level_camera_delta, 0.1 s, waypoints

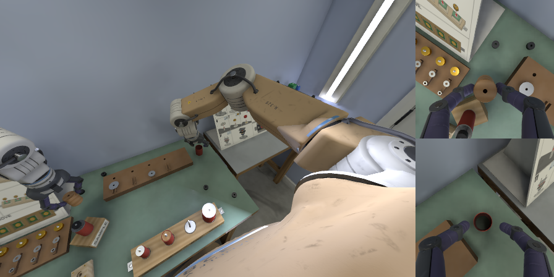R -47 526 510, 12 88 46, 97 -1 -24, 50, tips 0 -34 146, 0 33 146. L -488 491 214, -20 98 8, 41 1 91, 32, tips 0 25 146, 0 -23 146. Base. Camera 611, 0 69 73, 100 0 0

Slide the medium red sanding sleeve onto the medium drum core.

R500505510502499500501t500499500i500501500 L500500500500499499486t500491498i500513496 B500500500
